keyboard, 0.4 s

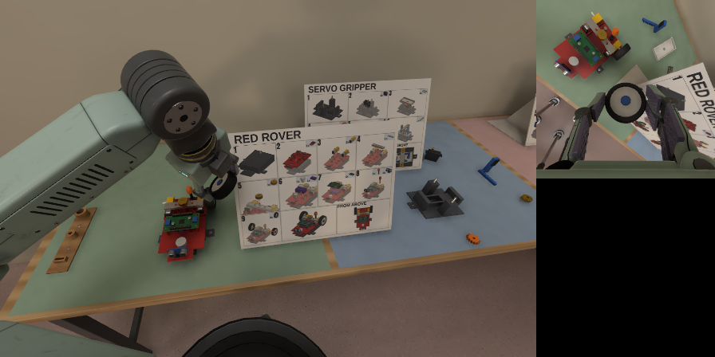R -102 340 336, 2 92 40, 52 -35 78, 63. Base. Head -8 45. Camera 572, 0 71 71, 100 0 0

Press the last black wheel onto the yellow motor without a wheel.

> a104 f24 w16 k5 q11 l17 x11
